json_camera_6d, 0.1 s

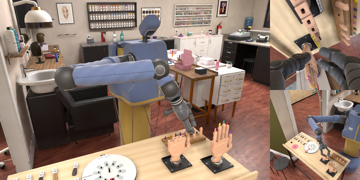R 281 187 992, 49 74 46, 9 -57 82, 17, tips 0 -20 177, 15 18 179, -15 20 178. Base. Camera 767, -2 -93 -36
{"arm": {"position": [0.281, 0.187, 0.992], "rotation": [-0.867, 0.360, 0.344, 0.088, -0.569, 0.817], "gripper": 0.017, "thumb": [0.000, -0.020, 0.177], "index": [0.015, 0.018, 0.179], "middle": [-0.015, 0.020, 0.178]}, "base": [0.000, 0.000, 0.000]}

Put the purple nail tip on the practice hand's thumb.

{"arm": {"position": [0.277, 0.177, 1.032], "rotation": [-0.871, 0.327, 0.366, 0.114, -0.590, 0.799], "gripper": 0.013, "thumb": [0.000, -0.019, 0.177], "index": [0.015, 0.017, 0.178], "middle": [-0.015, 0.018, 0.178]}, "base": [0.000, 0.000, 0.000]}
